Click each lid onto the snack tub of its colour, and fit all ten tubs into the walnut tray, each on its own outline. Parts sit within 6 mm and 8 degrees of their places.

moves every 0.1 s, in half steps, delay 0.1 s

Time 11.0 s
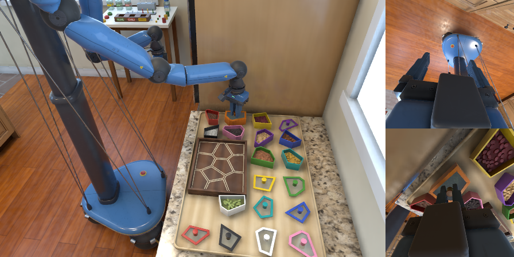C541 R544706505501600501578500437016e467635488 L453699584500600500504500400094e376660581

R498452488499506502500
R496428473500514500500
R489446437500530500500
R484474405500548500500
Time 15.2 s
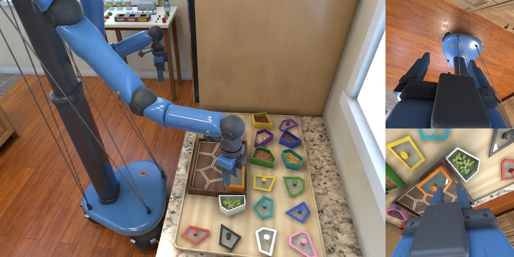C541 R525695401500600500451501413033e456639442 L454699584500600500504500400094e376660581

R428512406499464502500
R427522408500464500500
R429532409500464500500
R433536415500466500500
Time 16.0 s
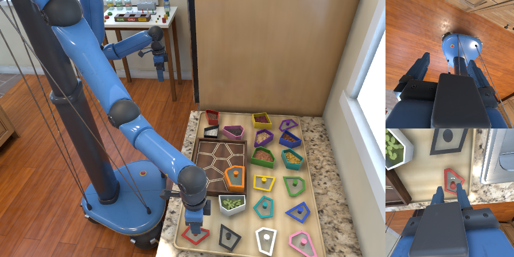C541 R499706367500600501495501400033e446636426 L454699584500600500504500400094e376660581

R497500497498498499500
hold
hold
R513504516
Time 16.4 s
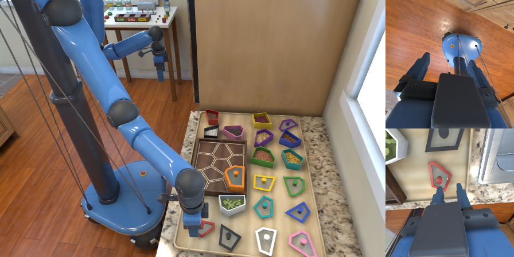C541 R498706367500600500496500400033e446636426 L454699584500600500504500400094e376660581

R525510529
R525512529
R518512520
R509522510
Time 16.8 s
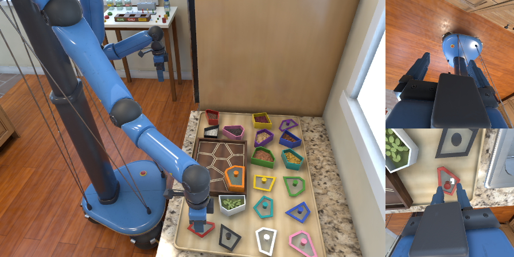C541 R503709373500600500496500400033e448637429 L454699584500600500504500400094e376660581

R501532503500500500467
R498526499
R498514499
hold
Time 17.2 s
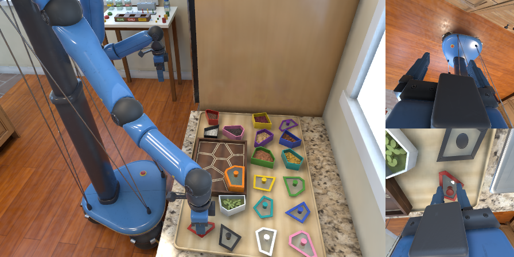C541 R503714373500600500496500400022e449636428 L454699584500600500504500400094e376660581

hold
hold
hold
hold
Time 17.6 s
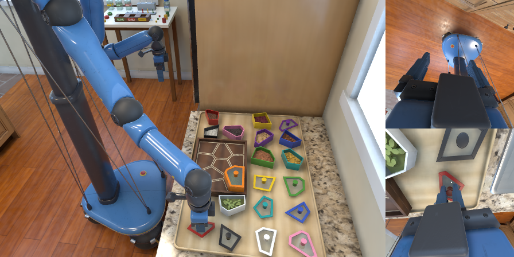C541 R503714373500600500496500400016e449636428 L454699584500600500504500400094e376660581

R501488503
R501474509500498500500
R503458531500488500500
R504448560500478500500
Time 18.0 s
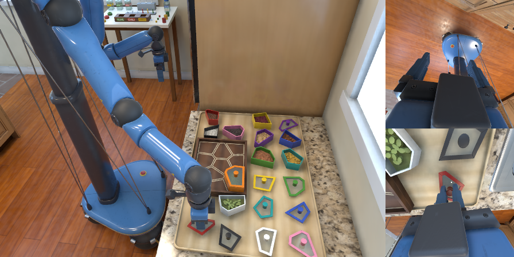C541 R503709376500600500500500400016e447640432 L454699584500600500504500400094e376660581

R504448592502466501500
R506456614502458501500
R507474623500454500500
R507490623502452501500
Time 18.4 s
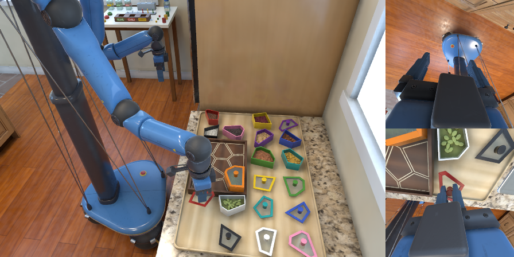C541 R504699399500600499529499404016e440650446 L454699584500600500504500400094e376660581

R509498624502450501500 L500500500
R509502624502448501500
R507502623502446501500
R507500623500444500500
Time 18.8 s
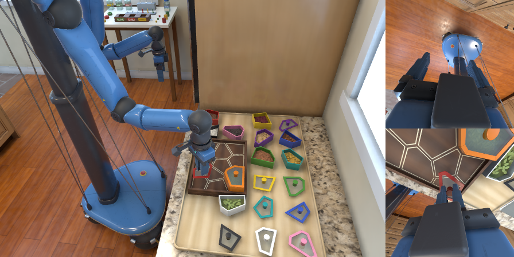C541 R506699426500600500564500423016e435656459 L454699584500600500504500400094e376660581

R507500623500444500500
R509500622502444501500
R509500622502444501500
R507500621502442501500
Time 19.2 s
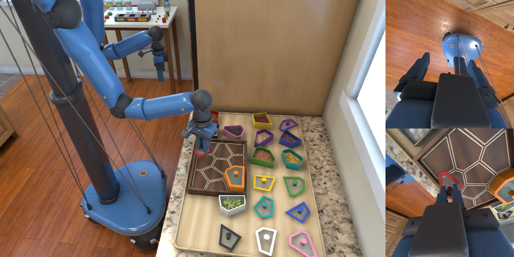C541 R507699453500600499590500457016e431658469 L454699584500600500504500400094e376660581

R507502621502442501500
R507500621503442499500
R507498621503442499500
R507498621500442500500
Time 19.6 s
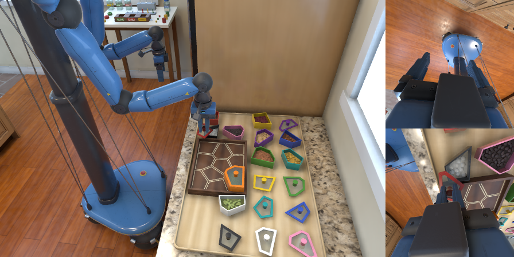C541 R508699480500600500600500501016e431659476 L454699584500600500504500400094e376660581

R509500618500444500500
R509500607502450501500
R506500578502464501500
R502500548503478499500
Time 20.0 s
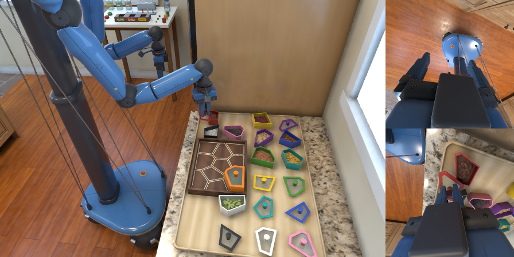C541 R510699503499600499593501537016e434657483 L454699584500600500504500400094e376660581

R502500522
R500498504500498500500
hold
hold
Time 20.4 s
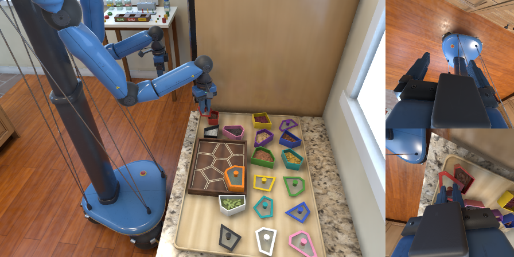C541 R510699506500600500591500541016e435657484 L454699584500600500504500400094e376660581

R523506507
R544512513
R541514510
R527514507
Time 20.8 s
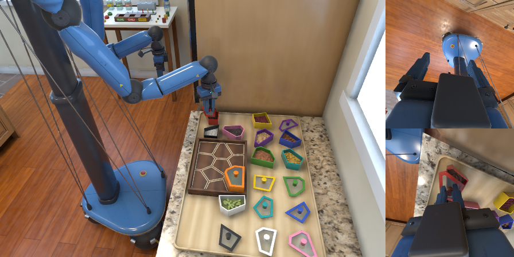C541 R517701508499600500591501541016e441654485 L454699584500600500504500400094e376660581

R514514503501500498500
R504514501
R498512499
R498512499
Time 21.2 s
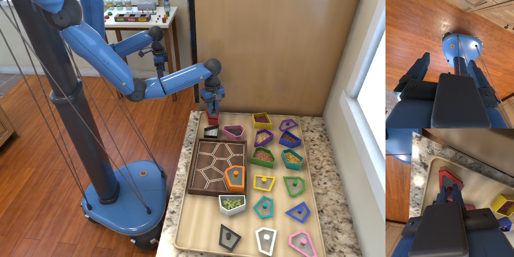C541 R518705508500600500591500541016e442653486 L454699584500600500504500400094e376660581

R500514500
R500518500
R500522500
R500530500
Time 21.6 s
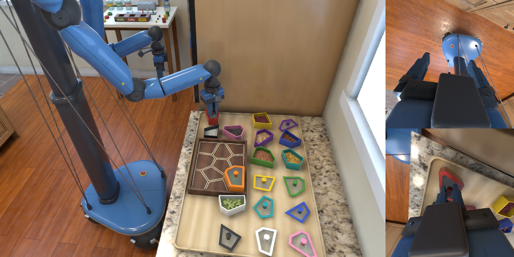C541 R518706508501600500591499541016e442653486 L453699584500600500504500400094e376660581

R498530499
hold
hold
R500510500
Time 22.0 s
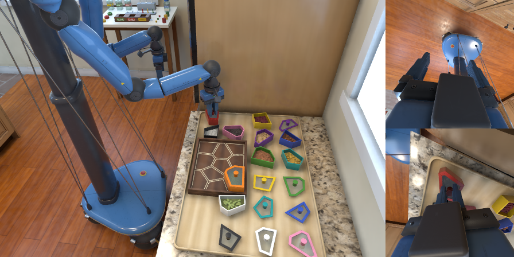C541 R518706508501600500591499541016e442653486 L453699584500600500504500400094e376660581

R499488497499502502500
R500450485499512502500
R499418465500528500500
R494424435500556500500
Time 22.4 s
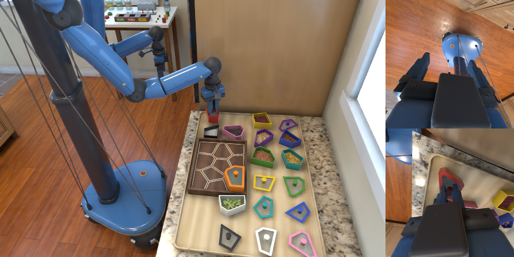C541 R519697505500600500595500531016e442654485 L454699584500600500504500400094e377660581

R491444408500580500500
R492470391500594500500
R495492384499600502500
R496502382499604502500
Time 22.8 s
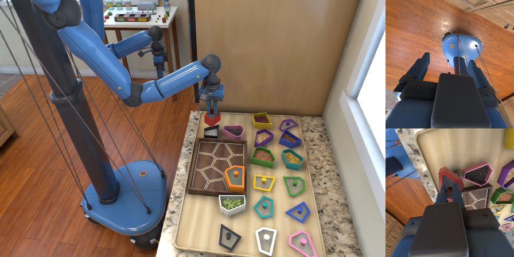C541 R517689482500600500593500463016e441655477 L454699584500600500504500400094e376660581

R494500386500604500500
R494498386500602500500
R492498385500602500500
R492500385497602501500
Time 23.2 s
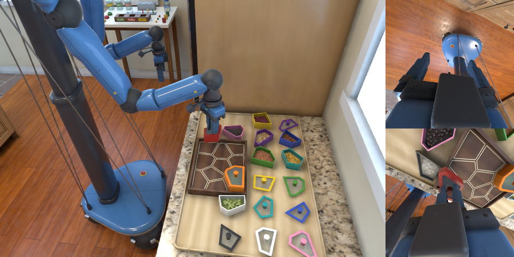C541 R516689456500600501539501408016e441655468 L454699584500600500504500400094e376660581

R494500386497602501500
R495500388500598500500
R495500399500588500500
R496500425498566499500
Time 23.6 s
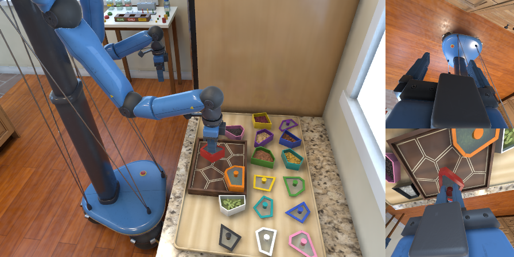C541 R515690432500600501466501406016e443652459 L454699584500600500504500400094e376660581

R497500454498540499500
R497498480498520499500
hold
hold
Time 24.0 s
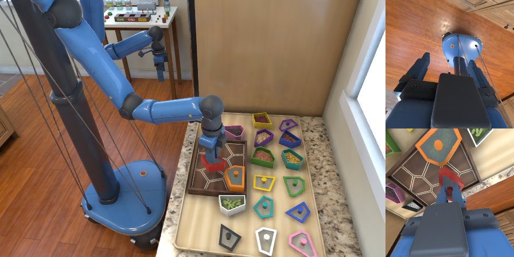C541 R515690425500600500448500415016e444651456 L454699584500600500504500400094e376660581

hold
hold
R500506500502498501500
R499514502
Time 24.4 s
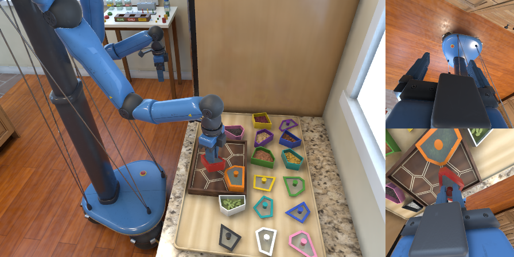C541 R515690425500600500449500414016e444651456 L454699584500600500504500400094e376660581

R499524502
R497532501
R500534500
R500534500
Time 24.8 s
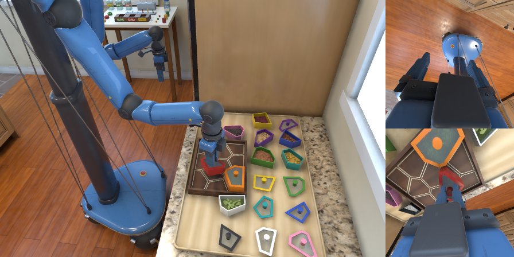C541 R515697425500600501449500414016e443652457 L454699584500600500504500400094e376660581

R500526500
R501518498499500502510
R501510498499500502504
hold
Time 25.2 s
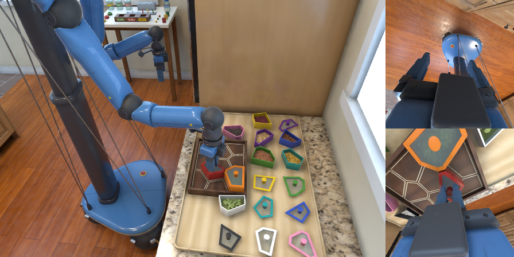C541 R515702425499600500449500414016e443652457 L454699584500600500504500400094e376660581

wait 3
R500500500
hold
hold
R500490500501500498513
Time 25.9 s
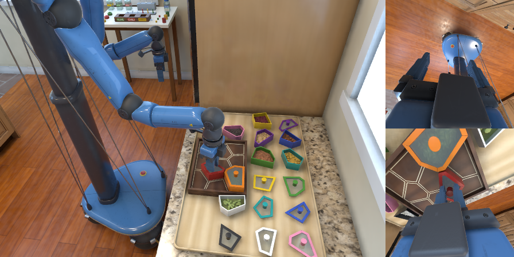C541 R515702425499600500449500414020e443652457 L454699584500600500504500400094e376660581

R500480500
R500472500
R499468493498502499500
R493476474500506500500
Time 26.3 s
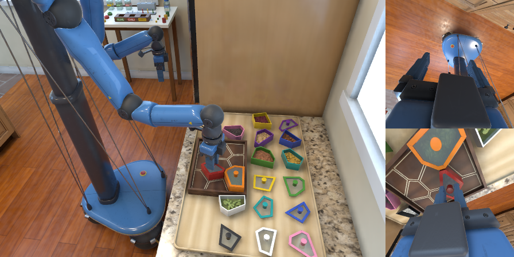C541 R515697425500600500449500414033e443652457 L454699584500600500504500400094e376660581

R486488449500510500500
R480496425500514500500
R477500411500516500500
R480500425500512500500
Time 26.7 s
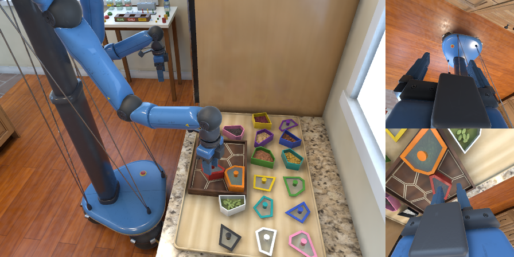C541 R512695412500600500442500419033e443650450 L454699584500600500504500400094e376660581

R488500454499508502500
R495498481
hold
R499500502
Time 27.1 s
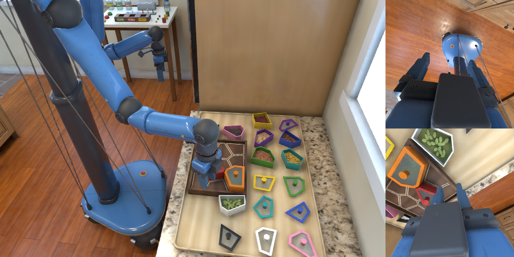C541 R509694403500600500437500422033e444648447 L454699584500600500504500400094e376660581

hold
hold
B500496504
B500489511
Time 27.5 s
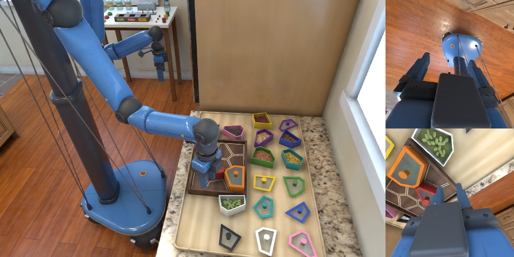C541 R510695404499600500438500422033e444649447 L454699584500600500504500400094e376660581

B500482520
B500475528
B500468535
B500462541
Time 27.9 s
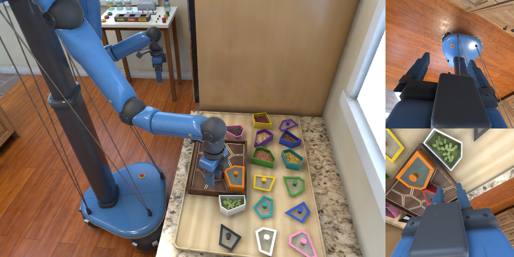C541 R520694404500600500444500417033e451649442 L449699580500600500512500401094e372660569

B500458546
R501500498 B500454550
B501451554
B502449556
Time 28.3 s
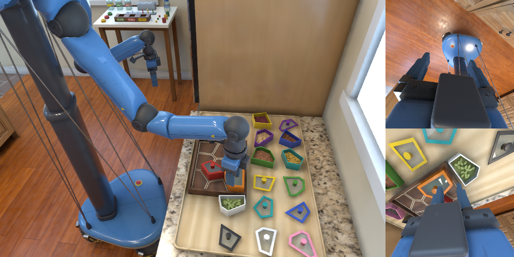C541 R539694406500600500458500409033e465649433 L442699569500600500528500404094e368660547

B502448557
B501448557
B501449556
B501451554
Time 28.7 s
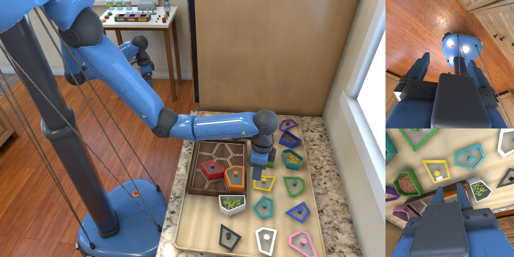C541 R558695412499600500473500404033e483648426 L437699557500600500542500409094e367660521

B501455550
B500459546
B500464540
B500469534
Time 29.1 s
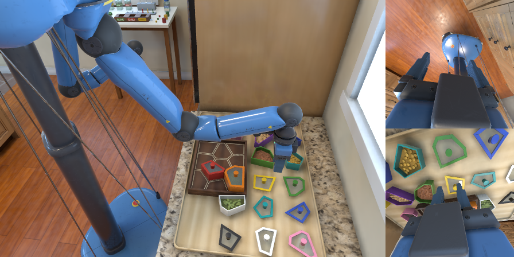C541 R577695421499600500489500401033e498648423 L433699544500600500557500418094e369660501

B500475527
B500483519
B500490511
hold
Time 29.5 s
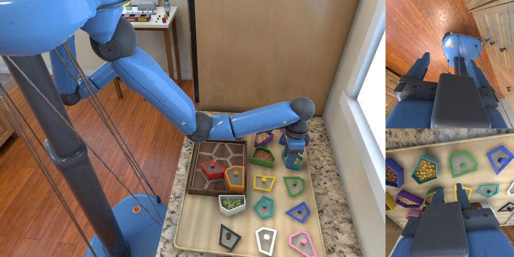C541 R583695425499600500495500400033e505648423 L433699539500600500562500421094e371660492

hold
hold
hold
hold
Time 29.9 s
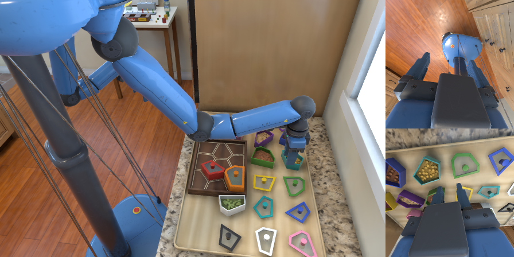C541 R583694426500600500495500400033e505648423 L432699540500600500562500421094e371660492

hold
R505510487500502500500
R509522473500506500500
R516536455500510500500
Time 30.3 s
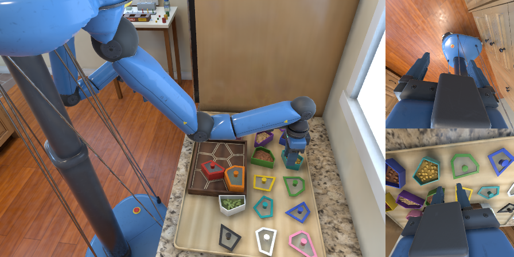C541 R584696424499600500494500400033e505648422 L432699540500600500562500421094e371660492

R521544442500512500500
R518538449500510500500
R512528466501506498500
R507512483
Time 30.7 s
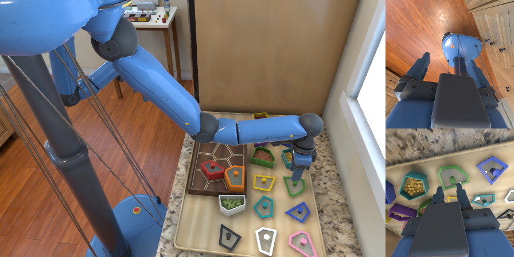C541 R588705413499600500486500401033e509646417 L432699540500600500562500421094e371660492

hold
R499498502
hold
hold
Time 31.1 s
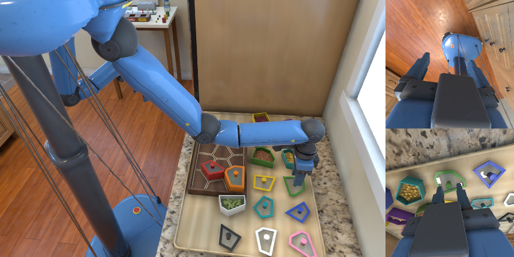C541 R588706412500600500486500401033e509646417 L432699540500600500562500421094e371660492

hold
R500526500
R499550502500500500467
R499540502
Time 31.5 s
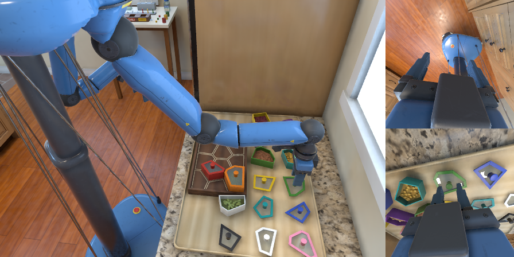C541 R588710412500600500486500401033e509645417 L432699540500600500562500421094e371660492

R500516500
R500504500
hold
hold
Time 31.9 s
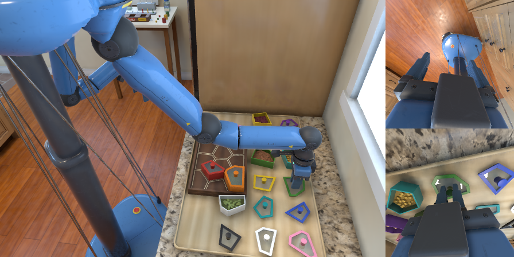C541 R589714412500600500486500401017e509645417 L432699540500600500562500421094e371660492

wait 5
R499502502
hold
hold
R497482503500498500500
R494462509499492502500
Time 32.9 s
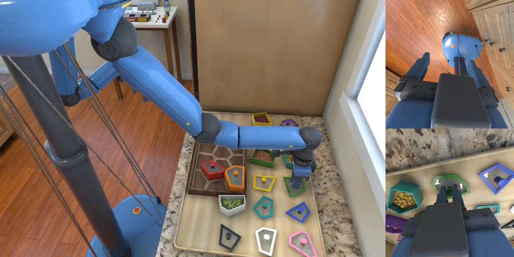C541 R588712413500600500486500401016e509646417 L432699540500600500562500421094e371660492

R487440527500470500500
R474432548500446500500
R462452567500422500500
R457476582499404502500
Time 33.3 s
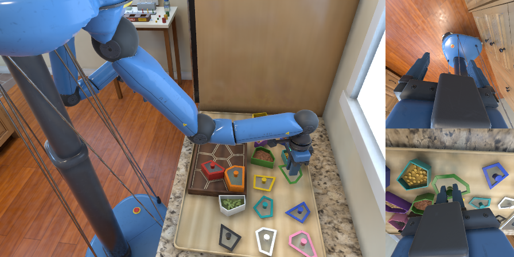C541 R583700422500600500525500403016e503649421 L432699540500600500562500421094e371660492

R453492585499400502500
R458500578502406501500
R468502558502430501500
R480500535500456500500
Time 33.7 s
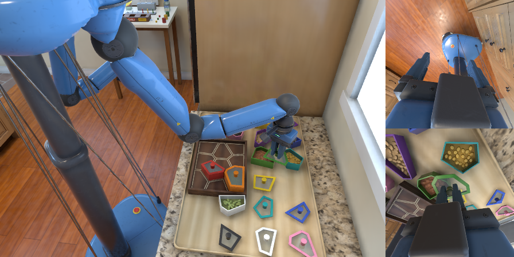C541 R573699440500600500582500443016e496653427 L432699540500600500562500421094e371660492

R491500516500478500500
hold
hold
hold
hold
